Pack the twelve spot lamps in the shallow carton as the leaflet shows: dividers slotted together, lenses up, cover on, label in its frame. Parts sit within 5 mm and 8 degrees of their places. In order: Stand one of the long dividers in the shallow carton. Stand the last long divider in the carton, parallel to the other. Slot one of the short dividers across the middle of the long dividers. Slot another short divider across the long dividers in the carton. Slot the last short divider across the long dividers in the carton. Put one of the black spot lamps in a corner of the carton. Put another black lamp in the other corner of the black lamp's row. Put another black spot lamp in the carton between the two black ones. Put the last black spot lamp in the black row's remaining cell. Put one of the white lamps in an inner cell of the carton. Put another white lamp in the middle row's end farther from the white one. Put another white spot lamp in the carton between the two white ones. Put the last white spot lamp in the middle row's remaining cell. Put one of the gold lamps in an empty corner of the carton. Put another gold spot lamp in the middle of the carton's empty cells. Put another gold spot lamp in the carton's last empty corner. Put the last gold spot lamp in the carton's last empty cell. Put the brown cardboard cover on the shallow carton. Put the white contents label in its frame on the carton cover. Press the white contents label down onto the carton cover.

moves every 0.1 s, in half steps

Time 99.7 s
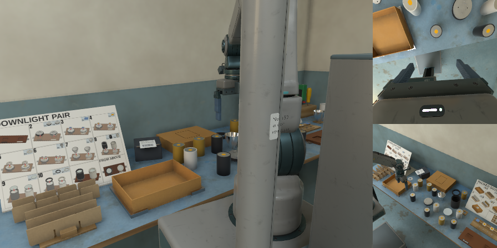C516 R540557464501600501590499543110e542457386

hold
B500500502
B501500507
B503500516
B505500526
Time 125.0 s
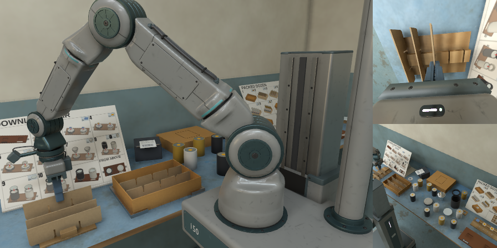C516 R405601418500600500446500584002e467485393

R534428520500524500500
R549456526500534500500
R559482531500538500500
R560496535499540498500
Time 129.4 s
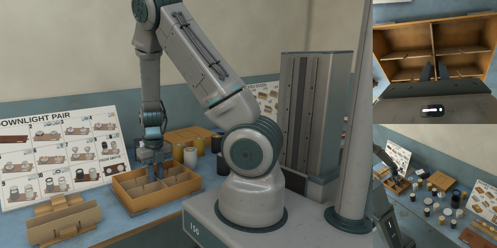C516 R471610454500600500584500555026e484476411

hold
R503494501
R500466500
R497436499500498500500
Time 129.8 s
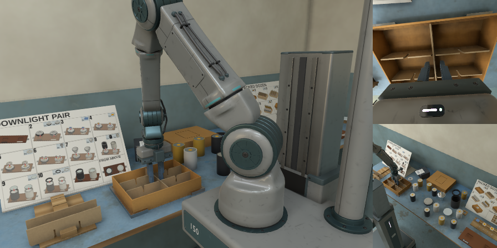C516 R471608454500600500584500555026e485475410

R487426485500488500500
R476438472500478500500
R462464460500468500500
R455484454500462500500
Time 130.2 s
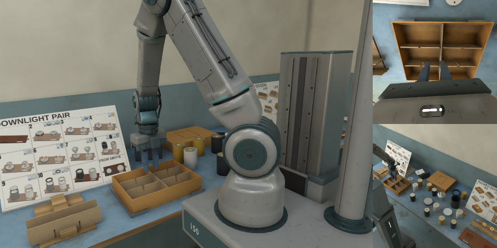C516 R467596449500600500576500565026e491469400

R450496451499460498500
R450498449500460500500
R452498449500458500500
R452498449500458500500
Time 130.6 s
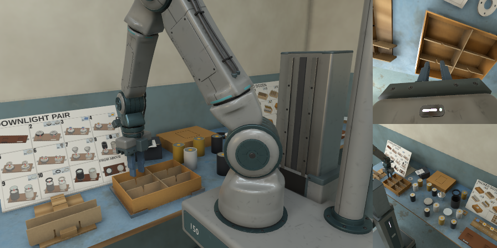C516 R457595439500600500555500584026e490468396

R450498449500458500500
R450500449498460501500
R452500449498460501500
R452498450500458500500
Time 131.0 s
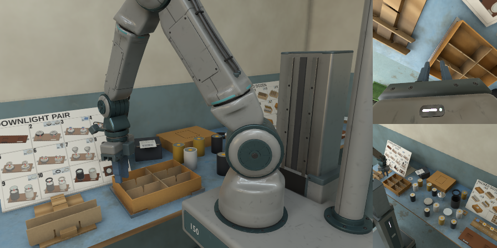C516 R447595429501600500529500596026e488469392

R452498449500458500500
R452498449500458500500
R452498449498460501500
R452498449498460501500e485508480
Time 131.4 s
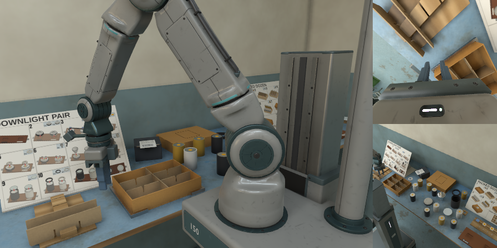C516 R437595419501600500500500600026e486470389

R452498449501460502500
R452498449501458502500
R450498449500458500500
R450498451500458500500
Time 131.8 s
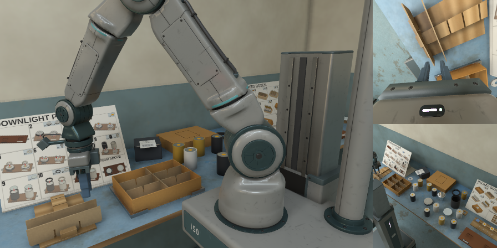C516 R427594409500600500472500596026e483472385

R452500449500460500500
R455504452498462501500
R465516465498472501500
R478530478500482500500
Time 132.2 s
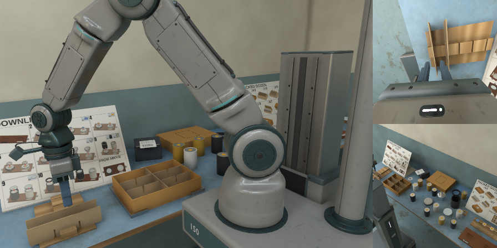C516 R418595400501600500449500586026e478475383

R490524489500490500500
hold
hold
hold
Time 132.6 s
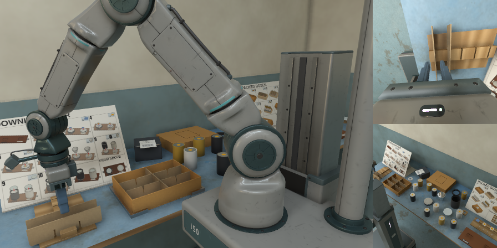C516 R417598398501600500445500584026e476477383

hold
R494528496
R489552493501500502500
R489562493
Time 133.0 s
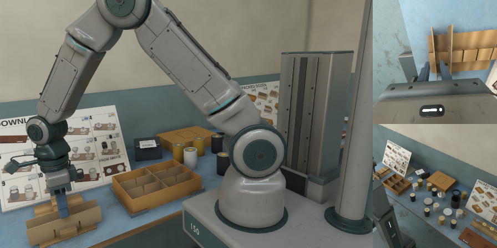C516 R416603398500600500445500584026e472479383

R495548497
R500526500
hold
R500500500
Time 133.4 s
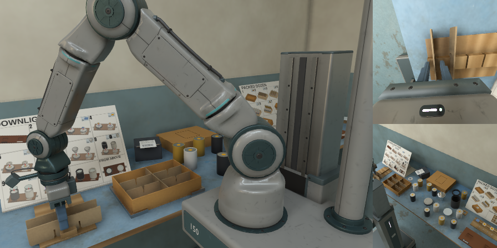C516 R415610397500600500445500584026e469483384

hold
hold
R500482500
R500462500
R500448500
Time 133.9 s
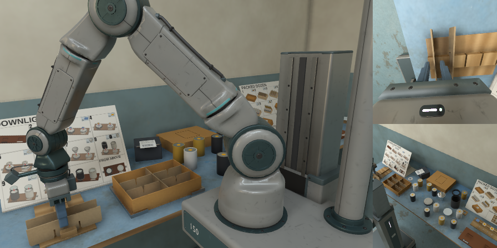C516 R415606397500600500445499584026e471481383

R500448500
R500454500
R500462500
R500478500
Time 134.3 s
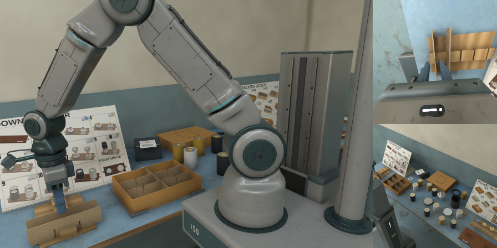C516 R415597397500600500445499584026e476476383

hold
hold
R500500500
hold
R500510500498500501500
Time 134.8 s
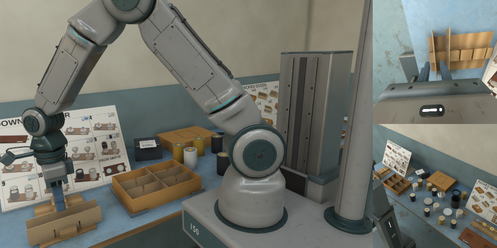C516 R415596397500600500445499584026e476476383

R500530500
R500548500
R499556498499500498500
R500550500
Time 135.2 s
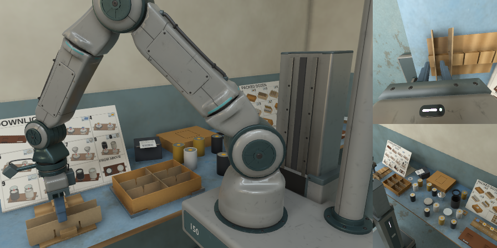C516 R415605397500600499445501584026e472480384

R503540501
R501524502
R502512499
hold
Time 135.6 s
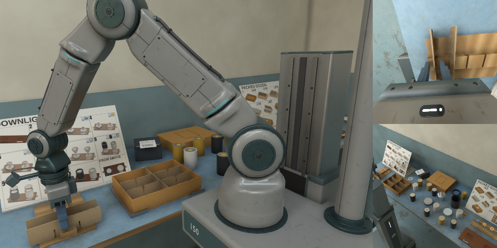C516 R415610397500600499445501584026e468483384

hold
hold
R498480501
R498462501
R500448500
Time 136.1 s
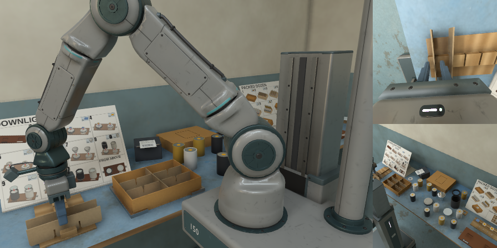C516 R415605397500600499445501584026e470481384

R502448499
R500454500
R498462501
R500478500
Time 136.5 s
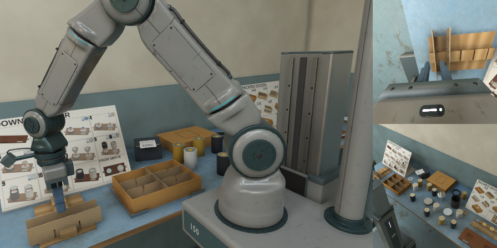C516 R415596397500600499445501584026e476477383

hold
hold
hold
R503520503
R508540506
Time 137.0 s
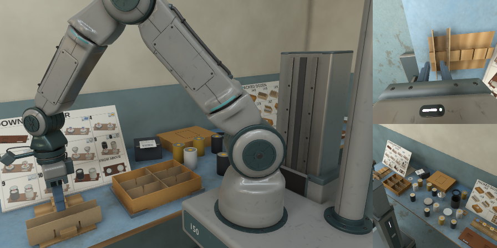C516 R415597398500600499445500584026e476476383

R508554506
R505554503
R503546501
R503534501
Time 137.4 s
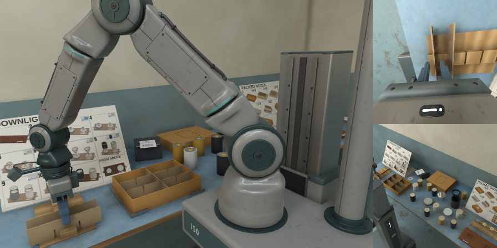C516 R416607398500600499445501584026e470481385

R500518500
R500506500
hold
hold
hold
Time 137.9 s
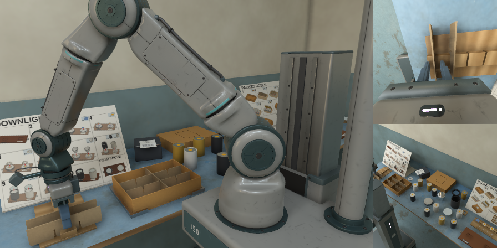C516 R416610398500600499445501584026e469482385

R500500500500500500474
hold
hold
hold
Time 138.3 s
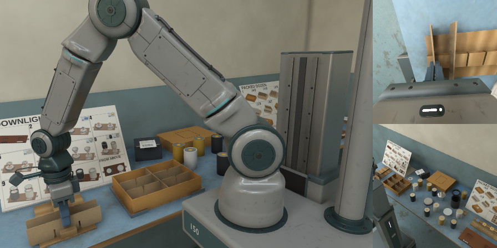C516 R416610398500600499445501584002e469482385

R500482500
R500450500
R506422504501504502500
R518410515500512500500
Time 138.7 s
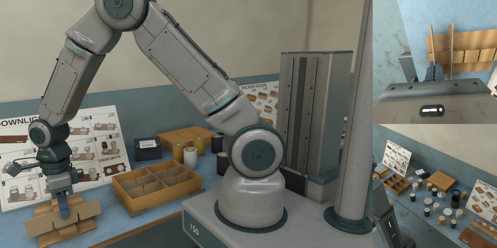C516 R417601399500600499446500584002e474478385

R533426531500522500500
R547456548499532498500
R559484557501538497500
R561496558501540497500
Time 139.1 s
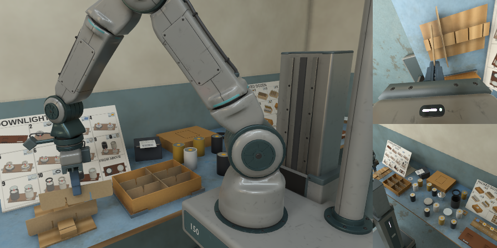C516 R425591407500600499463500593002e484471386

R561500558500542500500
R560502560500542500500
R560500560500540500500
R559500558502540499500
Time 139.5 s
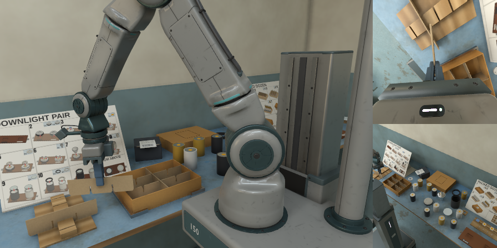C516 R437591419500600499491501600002e489468389

R562500560502540499500
R561500558500542500500
R561500558500542500500
R559500558500540500500
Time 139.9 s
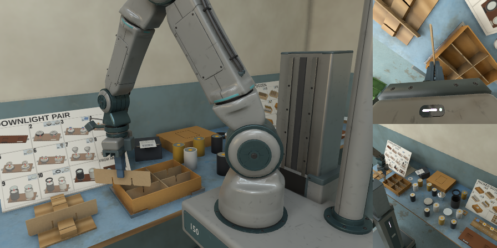C516 R450591430499600500520500598002e494466392

R559500558499540498500
R560500560499540498500
R562502560502542499500
R561502558502542499500
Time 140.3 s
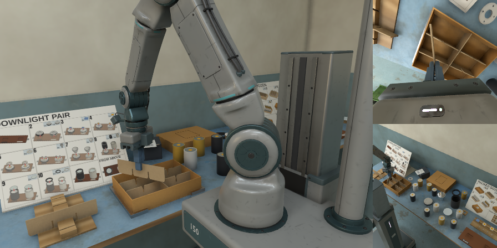C516 R462591442500600500547501589002e496466397

R561500558500540500500
R559500558500540500500
R560500560500540500500
R559500558502540499500
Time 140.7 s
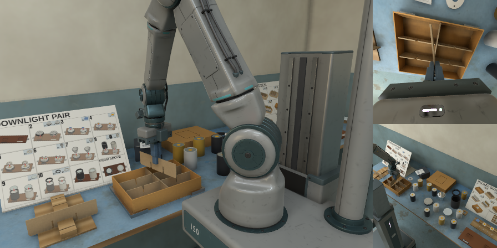C516 R474591454499600500569501572002e498466402

R553500554501536497500
R543500543500530500500
R528502527500520500500e494506513
R514500512
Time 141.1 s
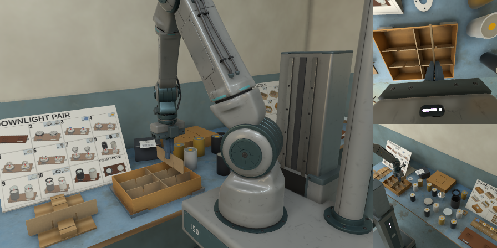C516 R483592463499600500583501556002e498467406

R503500501
hold
hold
R502520499
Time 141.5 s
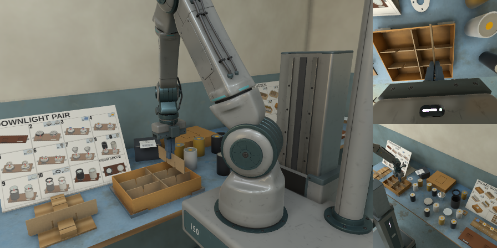C516 R484592463500600500583500555002e497467406

R501536497500502500500
R502540499
R500528500
R502520499
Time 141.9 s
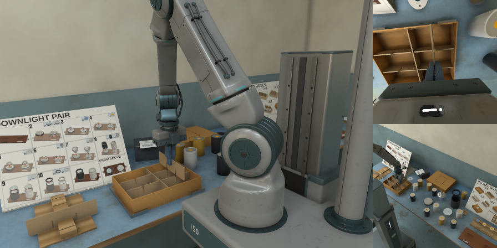C516 R484598463500600500584500554002e494470410

R499520498
R500528500
R500536500
R500542500
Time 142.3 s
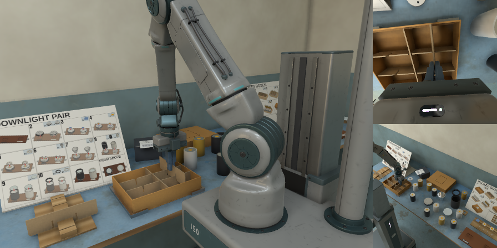C516 R484604463500600500584500555002e492473413

R500540500
R500532500
R500520500
R500510500
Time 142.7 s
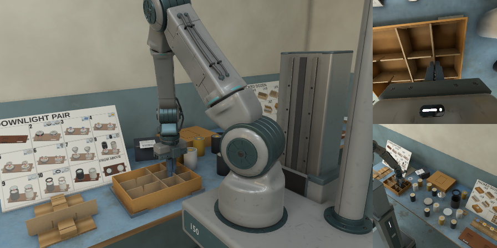C516 R484610463500600500584500555002e489476418

hold
hold
R500502500499500498524
hold
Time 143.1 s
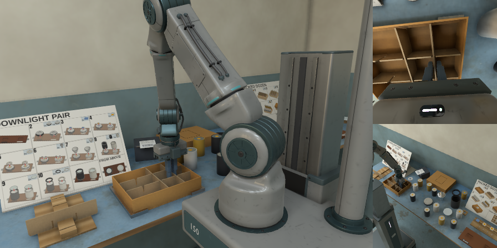C516 R484611463500600500584500555024e489476418

hold
hold
R500492500
R500466500
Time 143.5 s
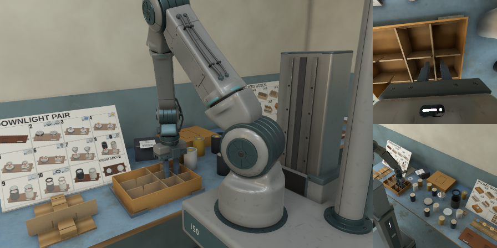C516 R484610463500600500584500555026e489476418

R497436497501502502500
R483426487501510502500
R467436475500520500500
R448462462499530498500
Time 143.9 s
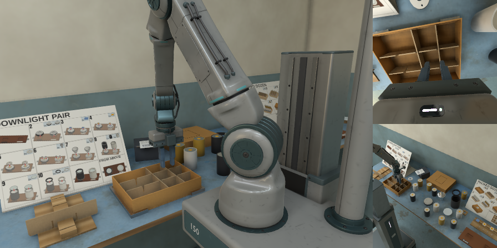C516 R480597459500600500588500547026e493470407

R439484455499538498500
R435498450500542500500
R433500450500542500500
R433498448500542500500
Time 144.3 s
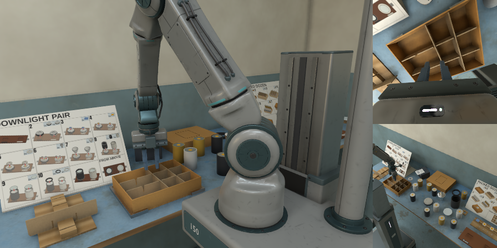C516 R466596450500600500598500520026e488470397

R433498448500540500500
R433498450500540500500
R433498450498542501500
R433496450500542500500
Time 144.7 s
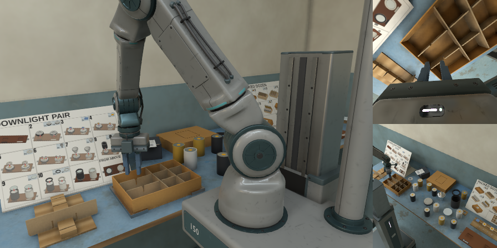C516 R453595440500600500600500491026e482472388

R433496448500542500500
R433498448500542500500
R433498448501542502500
R433498450501540502500
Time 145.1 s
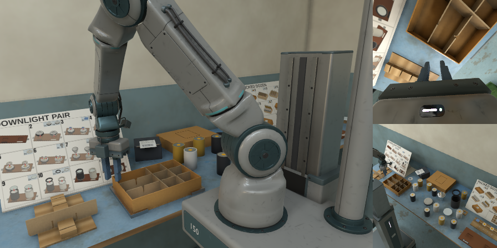C516 R439595429500600500593500463026e477475378

R433498450500540500500
R431498451500542500500
R431498451500542500500
R433498448500542500500
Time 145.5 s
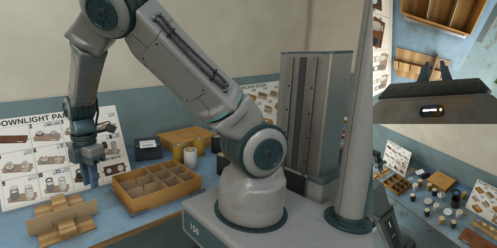C516 R426594419500600500579500439026e472481368

R433498450500540500500e475536449
R433500450500540500500
R438504453501538502500
R453516465501530502500
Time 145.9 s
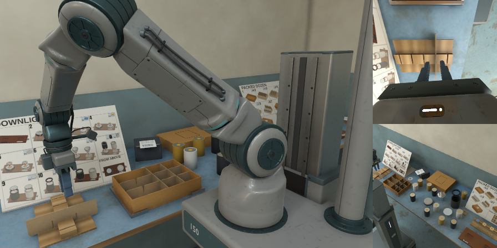C516 R413594410500600500559500420026e467488359

R470528480500518500500
R486524490498508501500
hold
hold
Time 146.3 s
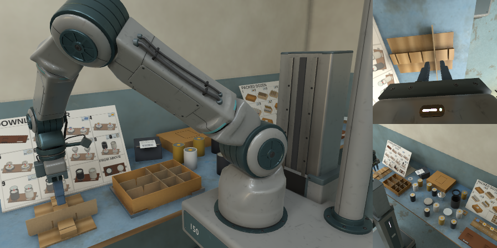C516 R410598408500600500555500416026e464492357

hold
hold
R508526506502500499500
R518550511
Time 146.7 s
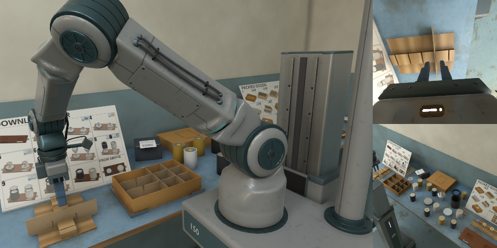C516 R411601408500600500555500416026e464492357

R516562510
R506548504
R502528499
hold
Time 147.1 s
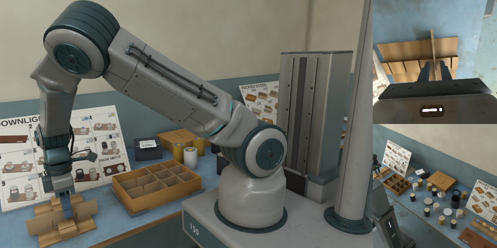C516 R413610409500600500555500416026e460496358

hold
hold
hold
R500500500500500500474
hold
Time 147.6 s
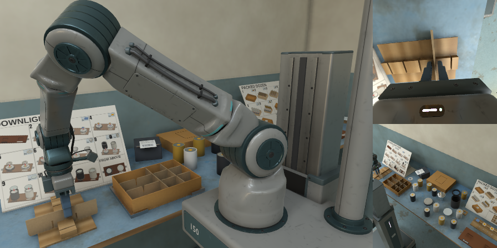C516 R413609409500600500555500416002e460496358

hold
hold
R500482500
R498450501
R504424505500496500500
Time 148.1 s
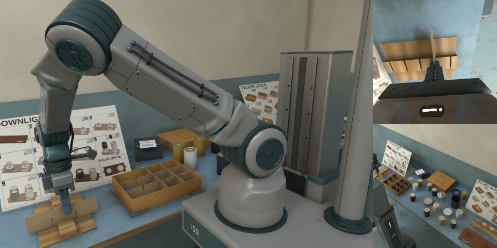C516 R413606409500600500555500416002e462494358

R512416511500486500500
R525430517500476500500
R534454527500468500500
R540480531499462498500
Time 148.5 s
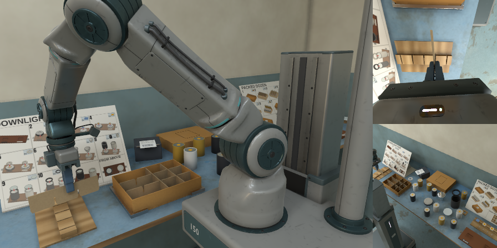C516 R417592412499600500566501425002e470485360

R540494533499458498500
R540500533500458500500
R542500532500460500500
R540500533500460500500
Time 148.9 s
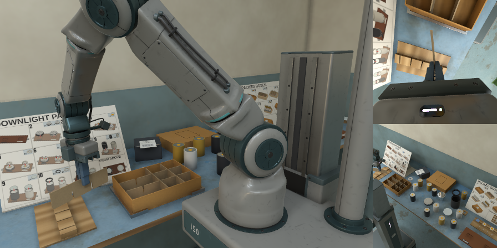C516 R425591419500600500585500447002e473480367

R540500533500460500500
R540500533500460500500
R542500532500460500500
R542500532500460500500
